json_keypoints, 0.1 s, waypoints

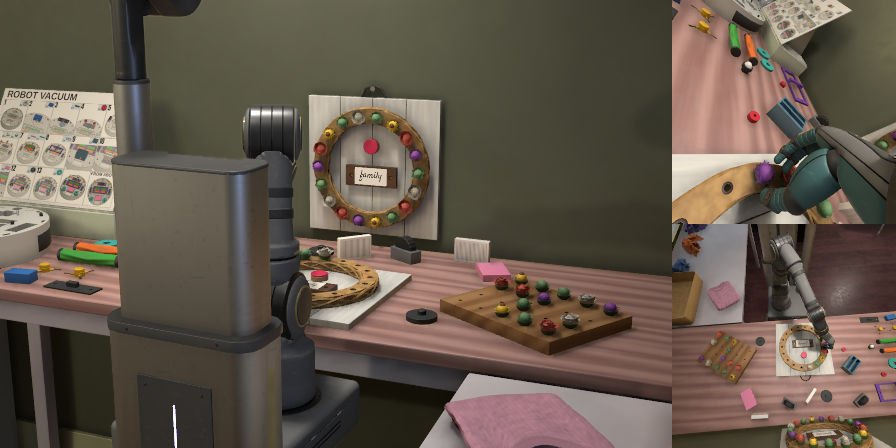R 424 236 853, 0 0 -100, 72 70 0, 31, tips 13 16 105, 20 59 105, 5 60 106. Base. Camera -1166 -683 1381, 88 41 -25, 42 -91 0
{"arm": {"points": [424.0, 236.3, 972.9, 405.8, 218.5, 853.0, 442.1, 253.6, 852.9], "thumb": [13.2, 16.3, 104.5], "index": [20.3, 59.3, 105.2], "middle": [4.8, 59.5, 105.6]}, "base": [0.0, 0.0, 0.000]}

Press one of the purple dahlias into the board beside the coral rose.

{"arm": {"points": [425.6, 179.8, 989.4, 400.5, 158.5, 869.5, 450.5, 200.5, 869.3], "thumb": [13.2, 8.8, 104.5], "index": [20.3, 68.3, 105.2], "middle": [4.8, 69.1, 105.6]}, "base": [0.1, 0.0, 0.000]}
